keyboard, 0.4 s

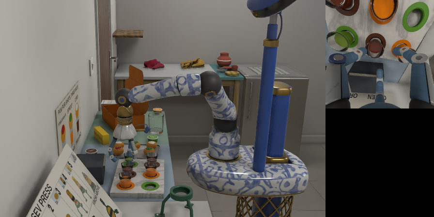R -141 643 1389, 0 100 -1, -31 -1 -95, 67, tips 0 -42 146, 36 20 146, -36 21 146. Base. Camera 747, 0 30 95, 100 -1 0

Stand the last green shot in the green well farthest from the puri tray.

> a7 f1 w94
